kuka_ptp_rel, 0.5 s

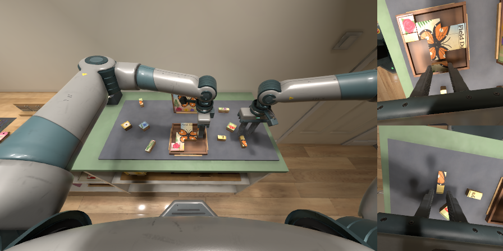R joints 104 53 -121 123 -95 68 -111, 494 -288 66, 0 0 -100, 0 100 0, 34. L joints 88 9 -98 105 86 -83 5, 498 -65 80, 0 1 -100, 100 -3 0, 42. Torso joints 688. Base. Head 0 52. Camera 131 -5 606, 61 0 -79, 0 -100 0

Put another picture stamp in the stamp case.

R: PTP_REL {A1 0.06, A2 0.23, A3 -0.04, A4 -0.10, A5 0.18, A6 -0.09, A7 -0.53}
L: PTP_REL {A1 0.02, A2 -0.28, A3 0.08, A4 -0.25, A5 0.11, A6 -0.23, A7 0.37}
L: GRIP(32.4)
